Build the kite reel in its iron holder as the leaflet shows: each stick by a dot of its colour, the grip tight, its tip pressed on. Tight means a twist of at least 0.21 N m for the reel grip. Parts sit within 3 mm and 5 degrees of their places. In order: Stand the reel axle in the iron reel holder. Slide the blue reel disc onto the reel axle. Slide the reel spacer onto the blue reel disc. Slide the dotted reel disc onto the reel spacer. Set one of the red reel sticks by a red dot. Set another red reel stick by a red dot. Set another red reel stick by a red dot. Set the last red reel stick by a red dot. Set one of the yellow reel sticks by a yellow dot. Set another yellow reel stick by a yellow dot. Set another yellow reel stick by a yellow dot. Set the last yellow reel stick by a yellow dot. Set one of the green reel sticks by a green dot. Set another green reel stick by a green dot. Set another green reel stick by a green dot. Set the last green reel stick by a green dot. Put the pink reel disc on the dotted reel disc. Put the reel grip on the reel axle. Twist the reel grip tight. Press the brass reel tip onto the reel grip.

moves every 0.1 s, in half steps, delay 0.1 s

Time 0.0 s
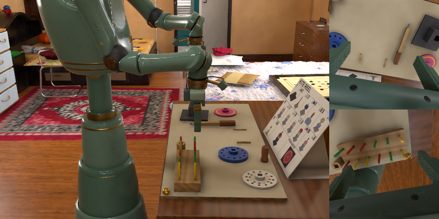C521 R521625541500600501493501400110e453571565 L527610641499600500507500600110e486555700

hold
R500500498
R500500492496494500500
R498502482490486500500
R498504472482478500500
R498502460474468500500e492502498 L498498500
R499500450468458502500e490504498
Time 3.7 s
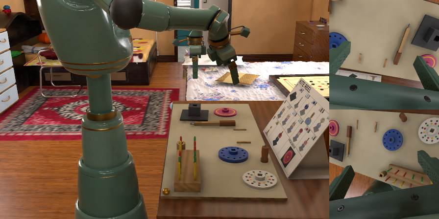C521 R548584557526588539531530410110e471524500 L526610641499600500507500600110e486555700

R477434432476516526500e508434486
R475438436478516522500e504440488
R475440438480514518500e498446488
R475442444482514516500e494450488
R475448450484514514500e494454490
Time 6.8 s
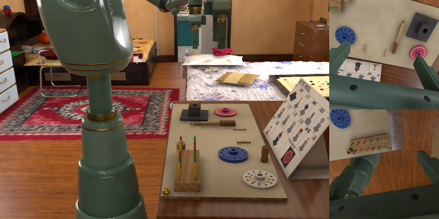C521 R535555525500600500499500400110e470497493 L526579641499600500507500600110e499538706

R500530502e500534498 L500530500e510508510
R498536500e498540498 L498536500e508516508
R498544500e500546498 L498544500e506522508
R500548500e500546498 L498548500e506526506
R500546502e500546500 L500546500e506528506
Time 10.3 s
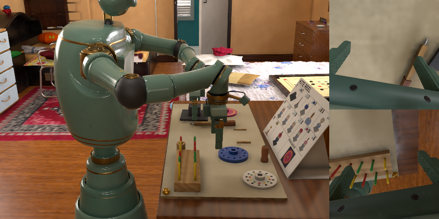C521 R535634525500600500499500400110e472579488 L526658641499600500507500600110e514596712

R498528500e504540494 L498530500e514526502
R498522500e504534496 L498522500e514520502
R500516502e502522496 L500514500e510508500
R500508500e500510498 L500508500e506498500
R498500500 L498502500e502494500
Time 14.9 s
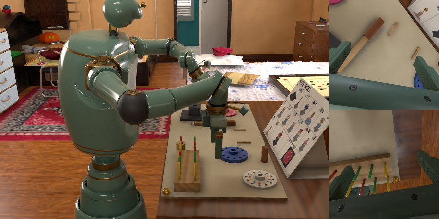C521 R535641525500600500499500400110e473588487 L551645661556583492533469411110e502596735

L510490518532540484500e486502510
L508490516528534486500e486502512
L506492512524528488500e488504510
L506494510520522492500e492502506
L504494508516518494500e494500504
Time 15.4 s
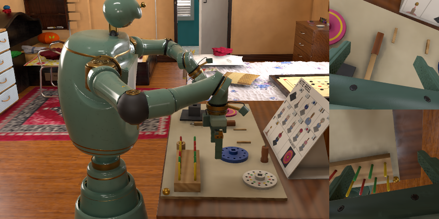C521 R535641525500600500499500400110e473588487 L554643665564577493499493400110e498597738

L502496506510512496500
L500498504506506496500
hold
hold
L500504500500500500482
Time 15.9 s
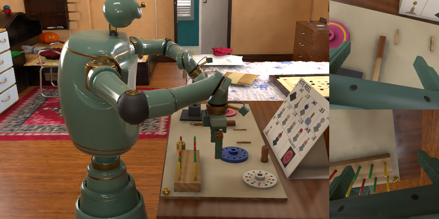C521 R535641525500600500499500400110e473589487 L554642666566575494491500400110e497598739

L500514498500500500460
L498544498498498502460
L498574500498498502472
L498588500500500500500
L498582500
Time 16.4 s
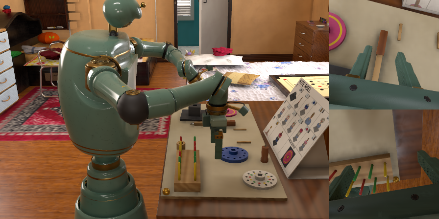C521 R535641525500600500499500400110e473589487 L554654666565576494491499400042e497602738

L498564500
L498544500
L498526500
L498516500
L500506500
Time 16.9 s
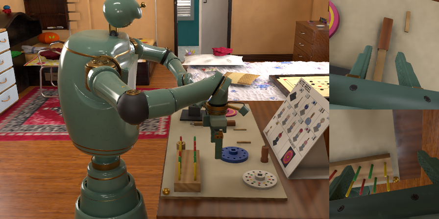C521 R535641525500600500499500400110e473589487 L554667666565575494491500400042e496609736

L500502500
hold
L498500500
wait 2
L500512500498500500500
L500526500496500500500
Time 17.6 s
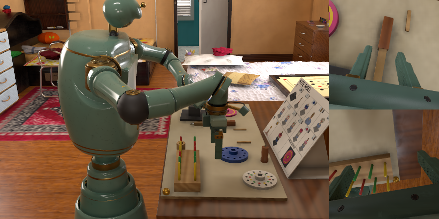C521 R535641525500600500499500400110e473589487 L554668666565575494491499400042e496610736

L500536500
L500538500
L498532500
L498522500
hold
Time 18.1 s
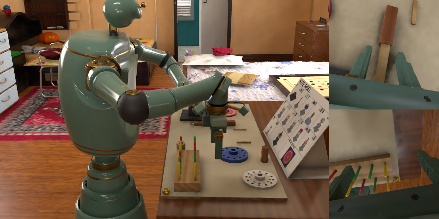C521 R535641525500600500499500400110e473589487 L554678666565575493491498400042e495614735

hold
hold
L500500500500498500460
L500500500500498500460
L498498500500500500479
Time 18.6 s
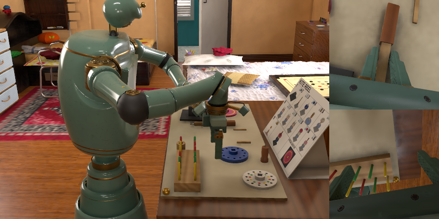C521 R535641525500600500499500400110e473589487 L554678666565575493492498400016e495614735

hold
L500486500
L500464500
L500440502
L498422502
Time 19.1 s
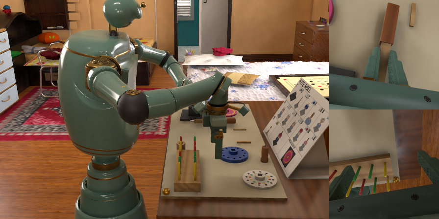C521 R535641525500600500499500400110e473589487 L554673666565575493492498400015e495613735

L494428504506506504500
L488448510516514512500
L486468514522520518500
L486480516524522520500
L484486516524522518500
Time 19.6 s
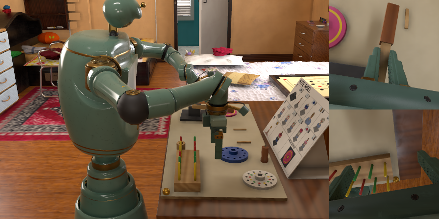C521 R535641525500600500499500400110e473589487 L552659669557582495480508402015e496604738

L484486516524522518500
L484486518524520520500
L484486518524520520500e514472494
L484486518522520518500
L484484518524522518500
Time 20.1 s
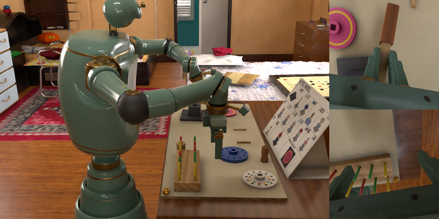C521 R535641525500600500499500400110e473588487 L548655673542590504458524412015e498597738

L484484518524522520500
L484484518524520520500
L484484518524520518500
L486484518524522518500
L486484520524522518500
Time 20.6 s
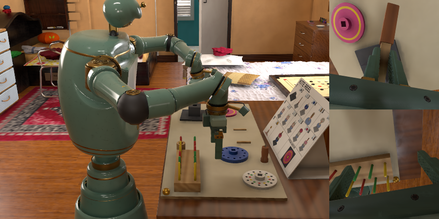C521 R535641525500600500499500400110e473588487 L544651678529594517437532429015e502592736

L484482520524520518500
L484482518524520518500
L486482518524520518500
L486482520524520518500
L486482520524520518500
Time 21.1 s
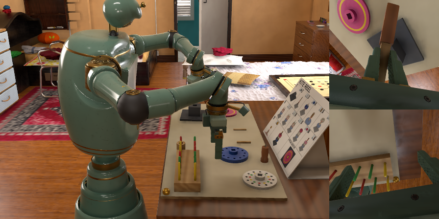C521 R535641525500600500499500400110e473588487 L540647683518593534419533451015e505586733

L486482520524522520500
L486482518524522520500
L486480518524520518500
L486480518524520518500
L488480520524520518500
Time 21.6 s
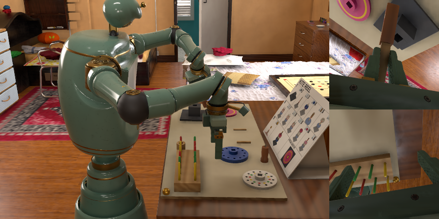C521 R535641525500600500499500400110e473588487 L536642689511586551406526476015e508580729

L488480520524522518500
L488480518524522518500e510462480
L486480518524522518500e510458476
L488480518524520518500e508458478
L488480518524520518500e510462474
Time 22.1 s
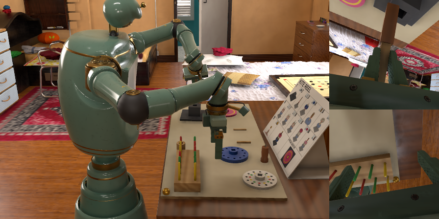C521 R535641525500600500499500400110e473589487 L533637694509574566401512500015e511572724

L490484516520518516500e506468476
L490492512516514512500e506482482
L494500506510508508500
L498506502506504504500
L498510502
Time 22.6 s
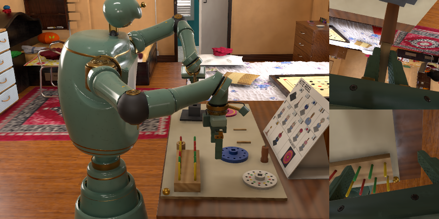C521 R535641525500600500499500400110e473588487 L531635697511565576401500514015e513565719

hold
L500504500
hold
hold
L498498500
hold
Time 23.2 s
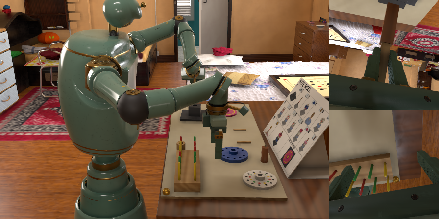C521 R535641525500600500499500400110e473588487 L531636697511564576401499515015e513567719

L498506500
L500518498
L500526498498498500500
L500526498
L498522500
L498516500
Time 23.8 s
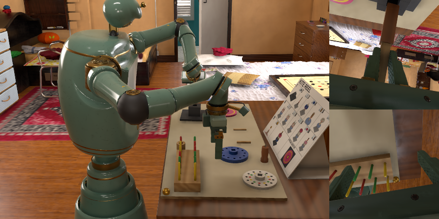C521 R535641525500600500499500400110e473588487 L531641697510565576401499514015e515570718

L500512500
L500512500
L498520500
L498530500
L498538500
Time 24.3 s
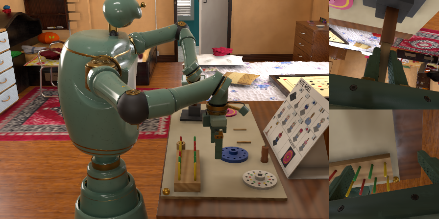C521 R535641525500600500499500400110e473588487 L531646697510565576401500514015e515574718

L500538500
L498532500
L498522500
L498512500
hold
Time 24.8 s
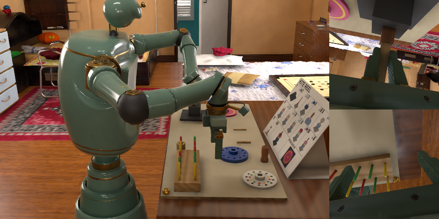C521 R535641525500600500499500400110e473588487 L531655697510565576401500514015e517582717

hold
hold
L498502500498500500517
hold
hold
L500500500
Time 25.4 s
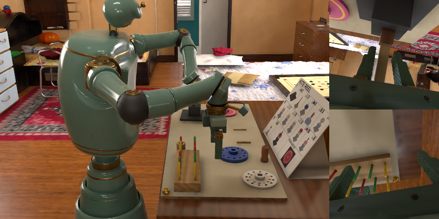C521 R535641525500600500499500400110e473588487 L531655697510565576401500514032e517582717

L498492492
L496480476
L494464464
L494454460
L496438470
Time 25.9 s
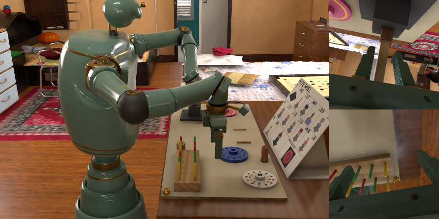C521 R535641525500600500499500400110e473588487 L530651693511565575401500514032e519578713

L496420486
L498408498
L498402502
L498404502
L500408502
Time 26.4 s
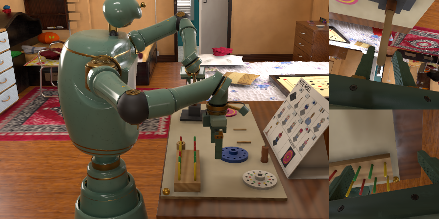C521 R535641525500600500499500400110e473588487 L530630689511565575401500514032e515559710

L500422502
L500444500e474452492
L500468500e482464488
L500486500502500500500e492482492
hold
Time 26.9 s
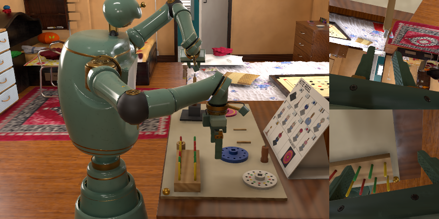C521 R535641525500600500499500400110e473588487 L530612689510565575401500514032e507544710

hold
hold
L498502496498496498500
L496508486492490492500
L496516472484480484500e510512498
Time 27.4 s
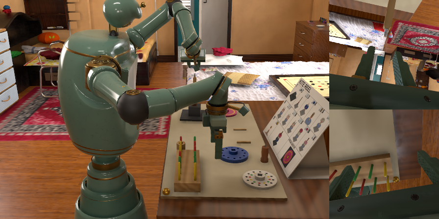C521 R535641525500600500499500400110e473588487 L530612688510566575401501512032e507544710

L493524456476466478500e516520496
L489532438468452472500e520526492
L487536422462440468500e524534492
L485536406458428468500e526538490
L483534392454416473500e526540490
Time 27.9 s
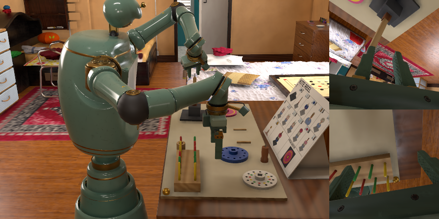C521 R535641525500600500499500400110e473589487 L528620672500582557408523467032e512549707

L481530380452404479500e526546490
L479518370454396489500e526550490
L478506364456390499500e526558492
L482492364458386510500e522560492
L489480372464388520500e518556496
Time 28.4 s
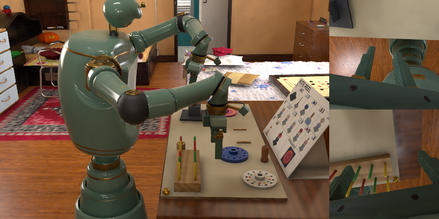C521 R535641525500600500499500400110e473588487 L523625638479597510478505403032e519561703

L495468380468394530500e516556494
L501462392472404536500e512550496
L507458410476416540500e510546494
L511456426480428540500e506540500
L511462444484444536500e504534500
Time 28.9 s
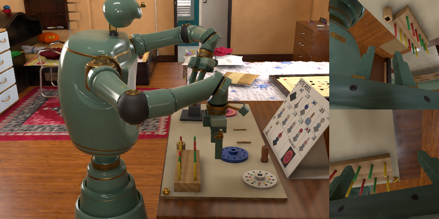C521 R535641525500600500499500400110e473588487 L523616609464584460564491423032e523574701

L510470462488460528500e502526502
L506480478492474518500e502518500
L502492490e500508502
Le500504500
L498498500500500500500
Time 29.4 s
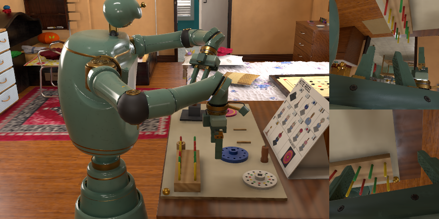C521 R535641525500600500499500400110e473588487 L525611602462574445582500443032e524580700

hold
hold
L502496498500496500500
L506490496500488500505
L514502492500478500500
L520526490500470500503
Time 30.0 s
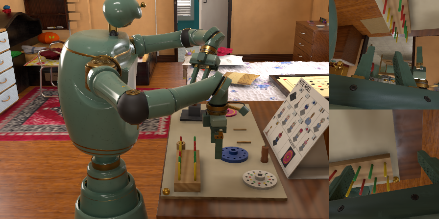C521 R535641525500600500499500400110e473588487 L526610601464574444585500447037e524579701

L524542488500464500500
L526546486498462500503
L526546486498462500500
L526546488500460498504
L526546488500460498500
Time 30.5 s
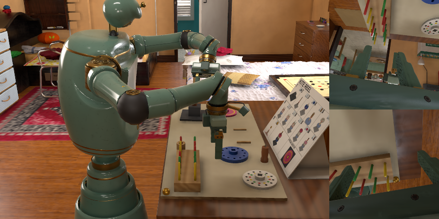C521 R535641525500600500499500400110e473588487 L532620598484574435597501476043e523582703

L526546488500462500503
L526546490500462500500
L526546490500460500503
L526546490500460498500
L526544490500462498504
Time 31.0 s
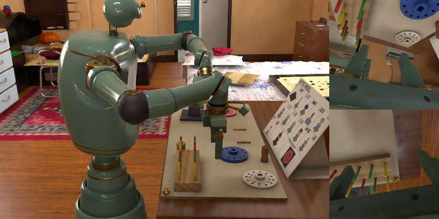C521 R535641525500600500499500400110e473588487 L539633595508575434599501513053e523583702

L526544490500462500500
L526546492500462500500
L526548492500460498500
L524546492500460498500
L526546492500460500500
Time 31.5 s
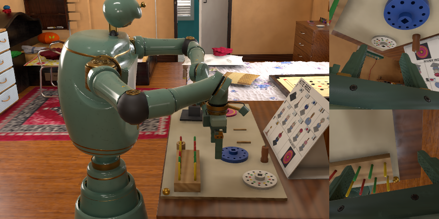C521 R535641525500600500499500400110e473588487 L546646592530575441589500546057e525590695

L526546494500462500500
L524548494500462498500
L524546494500462498500
L520540496500466500500e498532460
L516536496500472500500
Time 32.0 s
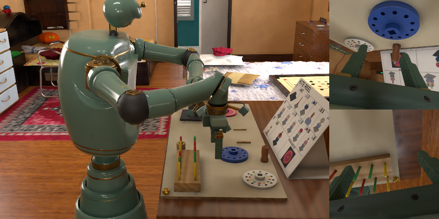C521 R535641525500600500499500400110e473588487 L553659590549575455567500574057e525602685

L510528498500484498500
L502520500500494498500
L500514502
hold
L498502500
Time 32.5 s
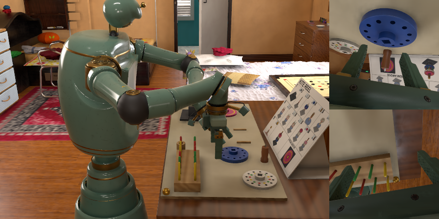C521 R535641525500600500499500400110e473589487 L555666589555574462557500582057e524608681

hold
hold
hold
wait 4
L508510498500498502500
L520524494
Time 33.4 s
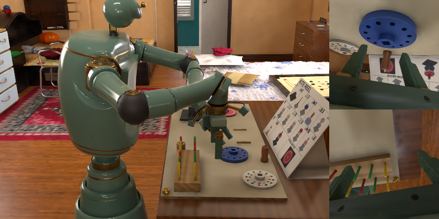C521 R535641525500600500499500400110e473589487 L556666589555574462557500582057e524608681

L526534488
L526536486
L520530486
L516520490
L508510494
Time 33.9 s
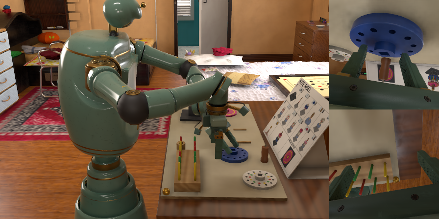C521 R535641525500600500499500400110e473589487 L562675586555575463556501583057e523612676

hold
hold
L498498502502498500460
L500500502502498500460
L500498500500500500463
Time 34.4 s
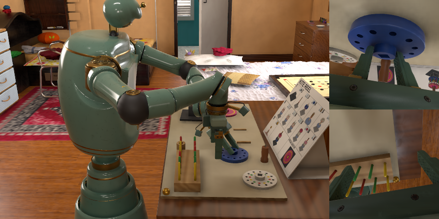C521 R535641525500600500499500400110e473589487 L563676585555575463555500583034e522613674

hold
L500496500
L500474500e506480502
L498448504e512464510
L494430524e514456534
